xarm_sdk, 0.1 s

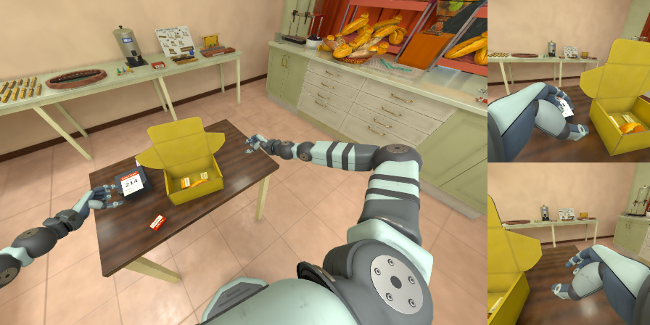R 610 -266 180, 39 69 -61, 91 -40 13, 24, tips 12 14 104, 13 64 105, 5 37 62, -9 34 56. L 569 251 183, 21 -81 -55, -98 -18 -11, 36, tips 13 -7 104, 13 -75 105, 5 -37 63, -8 -34 56. Base. Head -24 49. Camera 125 -32 687, 60 -27 -75, -41 -91 0
right.set_servo_cartesian([610.2, -266.0, 180.1, 168.1, -51.8, 75.5])
right.set_gripper_position(249)
right.move_thumb(12.2, 14.2, 104.4)
right.move_index(12.5, 64.3, 104.9)
right.move_middle(5.3, 36.5, 62.2)
right.move_ring(-8.5, 33.9, 55.7)
left.set_servo_cartesian([568.8, 250.5, 183.4, -169.2, -55.7, -88.6])
left.set_gripper_position(384)
left.move_thumb(12.6, -6.9, 104.3)
left.move_index(12.8, -75.3, 105.0)
left.move_middle(5.3, -36.6, 62.8)
left.move_ring(-8.4, -33.7, 55.6)
base.move(0.0, 0.0, 0.0)
head.move(-24.2, 48.6)

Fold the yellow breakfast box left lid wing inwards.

right.set_servo_cartesian([664.3, -263.3, 176.9, 168.9, -52.4, 81.4])
right.set_gripper_position(248)
right.move_thumb(12.3, 14.8, 104.4)
right.move_index(12.6, 63.6, 104.9)
right.move_middle(5.0, 36.6, 61.8)
right.move_ring(-8.5, 33.9, 55.8)
left.set_servo_cartesian([621.7, 254.7, 183.3, -168.7, -55.9, -89.6])
left.set_gripper_position(289)
left.move_thumb(12.6, -13.9, 104.3)
left.move_index(12.8, -68.4, 105.1)
left.move_middle(5.3, -36.5, 62.7)
left.move_ring(-8.4, -33.4, 55.4)
base.move(0.2, 0.1, 0.0)
